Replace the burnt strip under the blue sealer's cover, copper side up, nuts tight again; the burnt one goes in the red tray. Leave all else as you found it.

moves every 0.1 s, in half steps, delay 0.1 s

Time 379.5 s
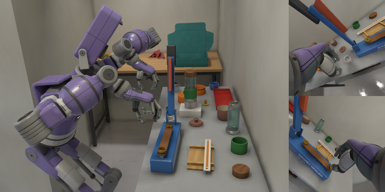C522 R494625495517598493599483501032t516525624i523571625m506571625r490540565e402609461 L493624576498599510400498499032t516475624i523429625m506428625r490459565e500578642

R518528482503502508500 L495528423508482497500i500498500e482472396
R518528482503502508500i500501500 L495524423503496499500e487490417
R518530482504502509500 L496522426496514500500
R519530485504502509500 L505522426490522502500
R518528482503502508500 L514524426488524501500
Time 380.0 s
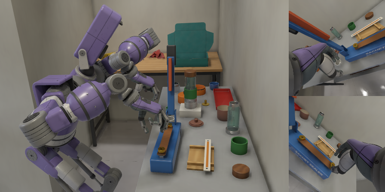C522 R499633491509600497600491499040t515519624i524574626m506574625r490540566e406611461 L492631555499599514400500496040t515481624i524426625m506426625r490460567e498574617

R518530482503502508500 L527526431488526501500
R518528482503502508500 L540526440490526502500
R517526484503502506500 L552526452490524502500
R515524488503502506500 L560526459490522502500
R508514493 L560522470491520500500
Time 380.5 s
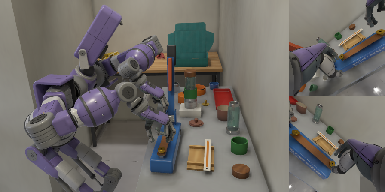C522 R504641486501600500600499497040t515519624i524574626m506574625r490540566e411613461 L502638539500600505402499518040t515481624i524426625m506426625r490460567e501583612

R502506496 L558518480491518500500
R501500498 L546512490494512499500
L532508494496506500500
L518504496
L508502497
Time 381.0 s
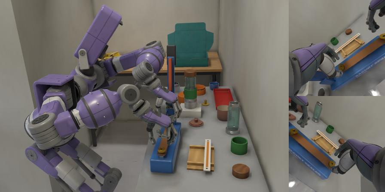C522 R505642485500600500600500497040t515519624i524574626m506574625r490540566e412613461 L514642534500600500404500529040t515481624i524426625m506426625r490460567e505590616

hold
hold
hold
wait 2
R500504500500506500500t500504500i500495500m500496500 L499508502500506500500t500496500i500505500m500504500
R500508500500514500500t501514498i500492499m500493498r500500499 L499516502500510500500t501486498i499507499m500507498r500500498
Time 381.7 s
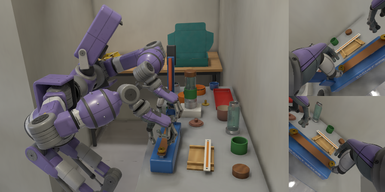C522 R505642485500600500600500496040t515519624i524574626m506574625r490540566e412613461 L515642534500600500404500529040t515481624i524426625m506426625r490460567e505590616

R500510500500520500500t500501500i500498500m500498500r500501500 L499522502500514500500t500498500i500502500m501502500r500500499
R500512500500524500500t500508499i500495499m500495499r500500499 L499522502500516500500t500492499i500505499m500504499
R498516499500530500500t499496501i500501500m500501501r500500501e508496502 L498522504500516500500t502478493i499513497m500512497r500500498
R499518502500534500500e512498502 L499520502500514500500t500495499i500503499m500503499r499500500
R499516502500534500500e512498502 L499516502500512500500t499509502i501495501m500496501r500500501
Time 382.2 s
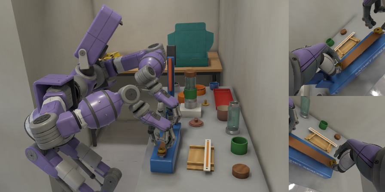C522 R504646485500600500596500473027t515527624i524568625m506569625r490540566e413613461 L514648534500600500409500542012t516464622i523438623m506436623r490460565e507594619

R500516500500530500500 L500518500500508500500t499514503i501490502m500493502
R501516498500526500500 L500518500502504501500t499517504
R500516500499522502500 Lt499517504i500499501m500499501
R500508500499516502500 Lt499519504i500501500
R501504498500510500500 Lt499521504
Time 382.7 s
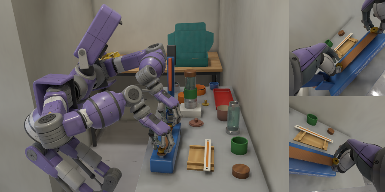C522 R504650486500600500587500450031t515524624i524569625m506570625r490540566e416614462 L515648534500600500412500547022t516467622i524429626m506430625r490460566e507594621

R503502499500506500500 Lt498523504
R502502501 Lt498524503
L495520504t498526503
Lt498527503
Rt500503500i500498500m500497500 Lt498514503i500502500m500503500
R500498500500498500500t500505500i500496500m500495500 Lt499504502i500505500m500506500
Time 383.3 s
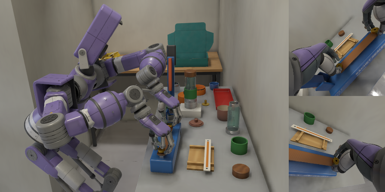C522 R504650485500600500585500447031t515524624i524569625m506570625r490540566e418614462 L515648534500600499412501547023t516468623i524430625m506430626r490460566e507594621

L494520503502498501500t499502501
R500500500500496500500t500504500i500496500m500495500 Lt499503502i500505500m500506500
R503502499500494500500t500504500i500498500m500495500 L499520502502494501500t499503502i500505500m500506500
R503502499502492501500t500501500i500499500m500499500 L501520503502490501500t500508502i500505500m500501499
R501502498502488501500t501506498i500498499m500498498r500500499 L501520503501486498500i500505500m500500499
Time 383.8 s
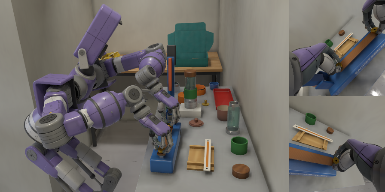C522 R504650486500600500586500449022t515528624i524566625m506565626r490540566e417614462 L514648534500600500411500545013t515465623i524437625m506437626r490460566e507594620

R500502500500478500500t501511497i499496499m500496498r500500497 L499520502501476498500t500504501i500501499m500504498
R500502500500464500500t500509497 L499520502502464501500t501498500i499503499m500506499r500500499
R503500499500442500500t500509498i499495499r500500497 L499520502502444501500r500500497e488498449
R503500499500426500500m500495498r500500497 L499520502502424501500e482498434
R503500499500416500500r500500497 L499520502502414501500m500505498r500500497e478504425
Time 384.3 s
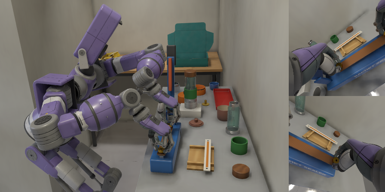C522 R504650485500600500597500476020t516530624i523565625m506564625r490540563e412615461 L515648534500600499402500518012t515465622i524440625m506438626r490460565e505593613

R503502499500416500500t500510497m500495498r500500497 L499520502502416501500e473502425
R502502501500414500500t500512497i499494499m500494498r500500497 L499520502502414501500e472510427
R502502501500416500500t500513496i499494498 L499520502502414501500r500499498e472520427
R502502501500416500500r500501497 L497520501504414502500e472528436
R502500501500420500500 L497520501503420499500e469518441
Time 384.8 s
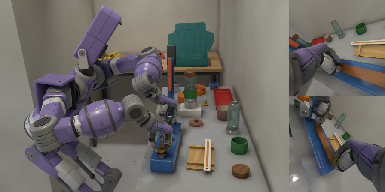C522 R504650485500600500586500552020t515530624i523564625m506564625r490540559e414616461 L515648534500600499418499442012t515465622i524440625m507438625r490460562e498593595

R502500501502448501500 L497518501503448499500e477508461
Rr500501499
R501500503500496500500
hold
hold
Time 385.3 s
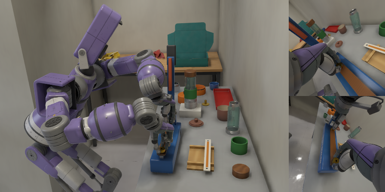C522 R504650485500600501560499580020t515530624i523564625m506564625r490542556e421617463 L515648534501600499446500416012t516465622i524440625m507438625r490459560e494594587

L502500501500500500500
hold
hold
Lt500495499m500505498r500500499
L500500500t500494499i500502499
Lt500493498r500499498
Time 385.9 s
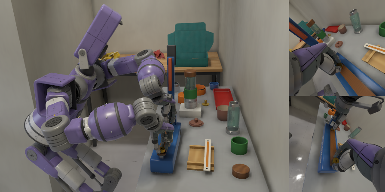C522 R504650485500600501559499580020t515529624i523564625m506563625r490542556e421617463 L515647535501600499446500416011t516466623i523441625m507439625r490459560e494594587

Lt500492498i499503499m499506498
Lt501491497m499507497r500499498
Rt500513496i500496499r500501500 Li499503499
R500500500498504499500t500506498i500498499m500498499 L500508500500502500500t501493497i500501499m500505497
R500500500498508499500t500499500i499500500m500501500r500499500 L498518499502506501500t500500499i500496500m500500499r500501503
R500500500500520500500i500501500r500499500 L496520498502518501500t500507501i501491501m500494500r500503507
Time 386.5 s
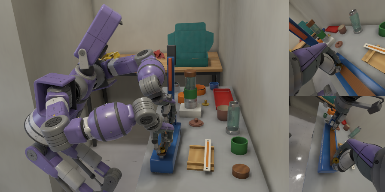C522 R504650485500600500561500579020t515529624i524564625m506564625r490543556e421617463 L515648535501600499445500416010t515466623i523442624m506439625r490458557e494594587

R500502500500534500500t500498500i500502500m500501500 L496520498501534503500t500509502i501490502m500493501r500502508
R501502498499556502500i500502500m500502500 L499520502501558503500t499512503i501490502m500493501
R501502498499582502500 L500518500502584501500t499514503i500493501e533500558
R501500498500598500500 L500518500502598501500t499515503i500499500m500499500e534494569
R502500501501600498500 L497518501502602501500t499517504e532492577
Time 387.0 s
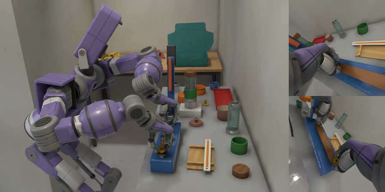C522 R504650485499600500592501539025t515526624i523567625m506567625r490542556e413616461 L515648534501600499411500454021t516466622i524430626m506431626r490460566e498592595

R502500501500602500500 L497518501502604501500t499518504e534508583
R503500499500602500500 L496520500502604501500t499519504e532520586
R503500499500604500500 L495520502502606501500t499521503e527524588
R503500499500608500500 L495520502502608501500t499522503e522530588
R503500499498588499500 L495520504502588501500t498523503e516532569
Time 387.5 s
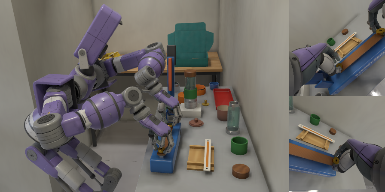C522 R504650485500600501585501447026t515526624i523567625m506567625r490542556e415614462 L515648534500600499411501546021t516468623i524431626m506431625r490460566e506592618

R501500498498546499500t500499500m500501500r500499504 L495520504500548500500t498524503e508522536
Ri500501500r500499505 L495520504t498526503
Rr500499505 Lt498526502
Rr500499504 L497520505502500501500t499520501
Rr500500504 Lt500491499
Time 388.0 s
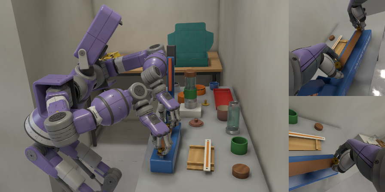C522 R504650485500600500565500424027t515526624i523568625m506568625r490541561e424613464 L514650534500600500430500571045t514491626i524431626m506431625r490460566e508596627

Lt501484499
R500500500r500500503 Lt501485499
Rt500504500i501497500m501495500 Lt501494499i500506500m500505500
R500500500500498500500 L500500500500496500500t500493500
R500500500500494500500m500495500 L500500500500494500500i500506500m500505500
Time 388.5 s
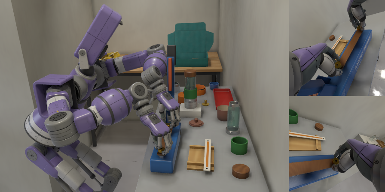C522 R504650485500600500566500425025t515527624i524566625m506566625r490540566e424613464 L515650534500600500429500571028t515477625i524434626m506434626r490460566e508596627

R500502500500490500500t500498500i500497500m500499500 L500500500500490500500t500495500i500501500m500506500
R500502500500484500500i500497501 L499500502500482500500t500494500m500500499
R500500500500472500500i500496501 L499500502500472500500t500495499i499504499m500502499
R499500502502452501500t501505499i499500499m500497499 L500500500502454501500t501491497i499507498m500505497r500500498
R497502501502424501500t501510498i499498498m500495498r500500497 L500500500502424501500t502487496i498510497m500509497r500500497e485478434
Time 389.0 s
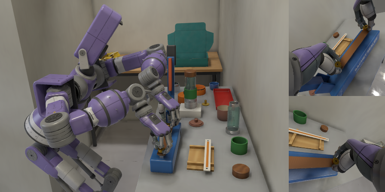C522 R504650485500600500578500438024t514525624i524563626m507564626r490540566e421614463 L515650534500600500417500556021t514471625i524436626m506435626r490460566e508596624

R498502499500404500500t502515497i499496498m499493497 L500500500500404500500t502488496m500507497
R500500500500398500500t501513497i499494498m499493497r500500497 L500500500501398498500t502487497r500500497
R500500500501400498500t500512497m500492497r500500497 L500500500501400498500t502486496m499507497r500500497e471500408
R500500500501400498500i499493498r500500497 L498500499501400498500
R500500500500398500500r500500497e529504504 L497500501500400500500r500500497
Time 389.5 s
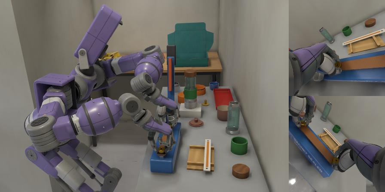C522 R504650485500600500598500521020t516529624i524564625m506563625r490540562e410615461 L515650534500600500404500472019t515471624i524437626m506437625r490460561e502593604

R500500500500396500500t499512497r500500497 L499500502500398500500e467520429
R499498502501406498500 L500500500500408500500t502486496r500499497e463508436
R499498502501446498500r500501497 L498498499501446498500
R499500502500482500500
Rt499509497i499496499m499494498 Lr500499499
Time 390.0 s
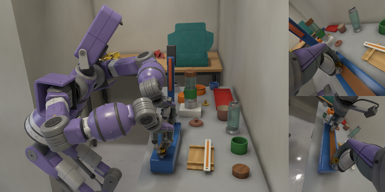C522 R504650485500600500560500580020t515529624i524564625m507563625r490541557e420617463 L515650534501600500446500416019t515471624i524437626m505437625r490459557e494596587

Rt499508498i499497499m499495498r500501499
R500500500500502500500t500505499i500498500m500497499 Lt501491498i499506499m500504499
R500500500500506500500t500501500i500499500m501499500 L500500500499506502500t500498500i500501500m500501500
R498500499500514500500t501500500i500501500m501501500r500499501 L500500500499514502500t500501500i500499500m500499500r500501501
R498500499500528500500t500499500m500501500 L500500500500528500500t500501500m500499500e506484514
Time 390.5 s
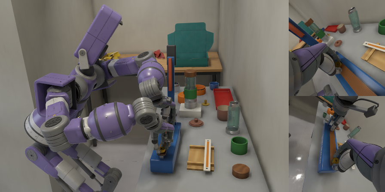C522 R504650485500600500562500578021t515528624i524564625m507564625r490542556e421617463 L515650534500600500444500417021t515472625i524436626m505436625r490458556e494596587

R500500500500548500500t500498500i500502500m500502500 L500500500500548500500t500502500i500498500m500498500
R500500500500572500500i500502500 L500500500500574500500t500503500i500498500m500497500e530496551
R500500500500590500500 L500500500500592500500i500497500e533490567
R499500502500600500500 L502500501500598500500m500498499
R499498502500602500500m500502500r500500502 L499498502500600500500m500499500r500500502
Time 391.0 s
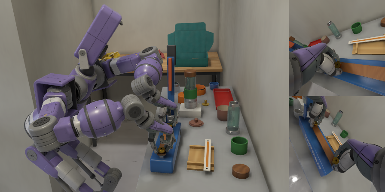C522 R504650485500600500596500529026t515526624i524567625m507566626r490541557e411616461 L515650534500600500406500465028t515475625i524433626m505433625r490459557e500593597

R500500500500604500500r500499504e517490502 L499500502499602502500r500501505
R503500499500604500500m500501499 L502500501499602502500r500501506
R503498499500606500500r500500504 L502500501499604502500i500500499m501500500r500500506
R502498501500600500500i500501500r500500503e572490517 L500500500499598502500t500499500r500500504e515522580
R500500500498562499500r500500504 L502500501498560499500
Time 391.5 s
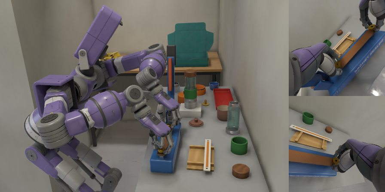C522 R504650485500600501578501437027t515526624i524567625m507568625r490540562e418614462 L514650534500600501418500558028t515475625i524432625m506432625r490460564e507595621

hold
Rr500500502 L501502498
R500500500r500500501
Rr500500501
hold
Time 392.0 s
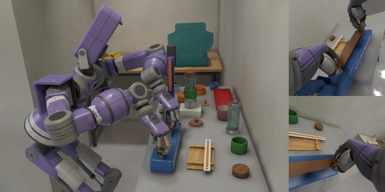C522 R504650485500600500566500424028t515526624i524568625m507568625r490540565e424613464 L515650534501600500429501571028t515474625i524432625m506432625r490460566e508596627

Rt500505500i500496500m500496500 Lt500495500i500504500m500505500
R500500500500498500500 L500500500502498501500
R500500500500494500500i500496500m500496500 L500500500502494501500t500495500i500504500m500505500
R501500498500490500500t500499500i500496500m500496500 L500500500500490500500t499500500i500504501m500500499
R501502498500482500500t501503499i500499500m499500500 L500500500500482500500t500496499i499501500m500502499
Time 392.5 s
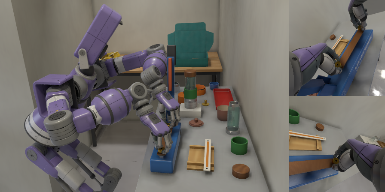C522 R504650485500600500568500426022t514528625i524565625m507565625r490540566e424613464 L515650534500600500427500569022t515472625i524435625m506435626r490460566e508596627

R500502500500472500500t501509498i499498499m499498499r500500499 L500500500500472500500t501490497i499503499m500505498r500500498
R499500502502450501500t501515496i499496498m500497498r500500497 L500500500500450500500t501488497i499503498m500506498r500500497
R500500500502420501500t501516496i499494498m500495498 L500500500500420500500i499504498e486484432
R499500497500402500500t500514496m500494498r500500497 L501500498500402500500m499506498r500500497
R499500497501398498500r500500497 L501500498501398498500t502489497i499505499r500500497e474492408
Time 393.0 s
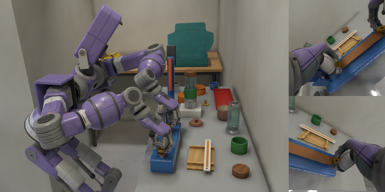C522 R504650485499600500595501468020t516530624i524564625m506564625r490540563e415614462 L515650534499600500403499526020t515470624i524436625m507436625r490460563e506594618

R501500498501400498500 L500500500501400498500t502486496i499506499m499507498
R501500498501400498500r500500497e506500501 L500500500501398498500t503485496m500507498r500500497e464496414
R503500499500400500500 L500500500500398500500t502485496i499507498
R502500501500396500500t499513496i499493498r500501497 L502500501500398500500r500499497e466520426
R502500501503410499500 L502500501500412500500e468514441
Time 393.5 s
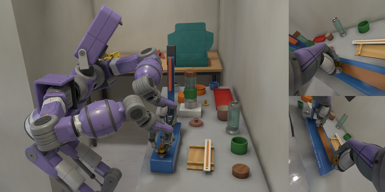C522 R504650485500600500583500556019t516530624i524564625m506564625r490540559e413615461 L514650534500600500423500437019t516470624i524436625m506436625r490460559e498594595

R502498501503448499500 L500500500500450500500
Rt498513496r500501498 Li499506498r500499499
L500500500500500500500t501489497i499504499m500505498
Lr500499499
Rt498513496r500501499 Lr499499499
R499500502499500502500t498508498i499496499m500497499r500501500 L502500501500502500500t500494498i499503499m500503499r500499500
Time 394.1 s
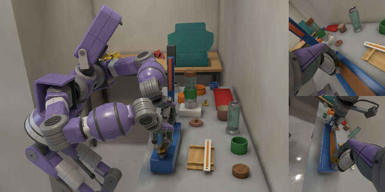C522 R504650485501600501560499580019t516530624i524564625m506564625r490542556e420616463 L515650534500600500446500416020t515470625i524436625m506436625r490458556e494596586

R499500502499504502500t500501500i500499500m500499500r500500501 L502500501500506500500t500499500i500501500m500501500r500500501
R500500500499514502500t500499500i500501500m500501500r500499501 L500500500500514500500t500501500i500499500m500499500
R500500500499530502500t501499500i500502500m500501500r500499500 L500500500500530500500t500501500i500498500m500498500r500501500
R500500500499550502500t500498500i500502500m500502500 L500500500500550500500t500501500i500498500m500497500
R500500500500574500500i500502500m500502500 L500500500500574500500t500502500i500497500m500497500e529492553
